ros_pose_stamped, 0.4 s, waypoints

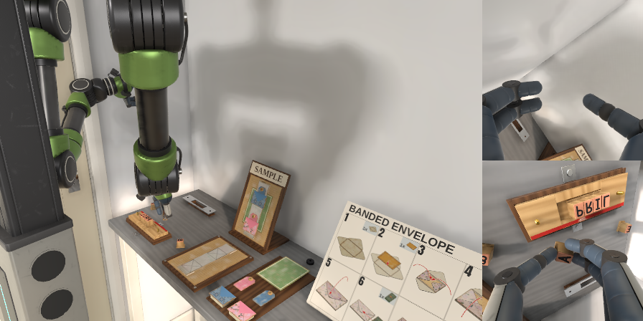R 374 186 80, 21 30 -93, 25 90 35, 13, tips 0 -16 145, 12 11 146, -12 18 147. L 473 365 470, 93 11 -35, 34 -63 70, 48, tips 0 33 129, 12 -32 131, -12 -32 131. Base. Camera -319 -789 727, 70 62 -36, 66 -75 0
right_pose: {position: {x: 0.3736, y: 0.1864, z: 0.0797}, orientation: {x: 0.141, y: 0.972, z: 0.167, w: 0.082}}
right_gripper: {position: 0.0134}
right_thumb: {thumb_x: 0.0000, thumb_y: -0.0158, thumb_z: 0.1452}
right_index: {index_x: 0.0115, index_y: 0.0115, index_z: 0.1458}
right_middle: {middle_x: -0.0115, middle_y: 0.0180, middle_z: 0.1470}
left_pose: {position: {x: 0.4735, y: 0.3652, z: 0.4696}, orientation: {x: 0.728, y: 0.381, z: 0.532, w: 0.204}}
left_gripper: {position: 0.0476}
left_thumb: {thumb_x: 0.0000, thumb_y: 0.0328, thumb_z: 0.1294}
left_index: {index_x: 0.0115, index_y: -0.0319, index_z: 0.1306}
left_middle: {middle_x: -0.0115, middle_y: -0.0319, middle_z: 0.1306}
base: {forward: 0.0000, left: 0.0000, turn_left: 0.000}

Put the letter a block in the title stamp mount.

right_pose: {position: {x: 0.3644, y: 0.1921, z: 0.0827}, orientation: {x: -0.178, y: 0.970, z: 0.121, w: 0.115}}
right_gripper: {position: 0.0000}
right_thumb: {thumb_x: 0.0000, thumb_y: -0.0130, thumb_z: 0.1445}
right_index: {index_x: 0.0115, index_y: 0.0108, index_z: 0.1454}
right_middle: {middle_x: -0.0115, middle_y: 0.0120, middle_z: 0.1450}
left_pose: {position: {x: 0.4735, y: 0.3648, z: 0.4697}, orientation: {x: 0.728, y: 0.381, z: 0.532, w: 0.204}}
left_gripper: {position: 0.0478}
left_thumb: {thumb_x: 0.0000, thumb_y: 0.0324, thumb_z: 0.1291}
left_index: {index_x: 0.0115, index_y: -0.0313, index_z: 0.1303}
left_middle: {middle_x: -0.0115, middle_y: -0.0313, middle_z: 0.1303}
base: {forward: 0.0001, left: 0.0001, turn_left: 0.000}
